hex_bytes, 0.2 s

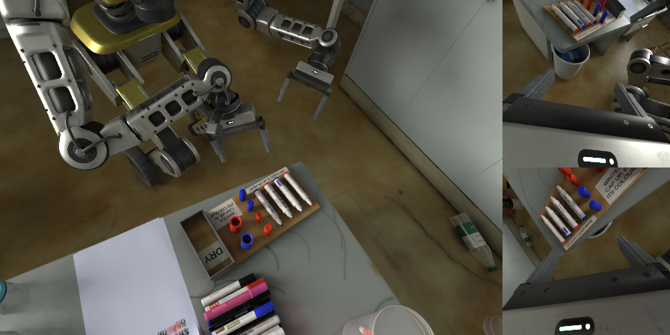R 9 557 398, 33 90 -27, -94 33 -6, 110. L 171 584 591, -39 59 -71, -91 -16 38, 110. Base. Camera 670, 4 85 53, 100 -4 0

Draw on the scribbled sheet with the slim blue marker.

88D7C67D07DE907553000800800800800800800000800800800
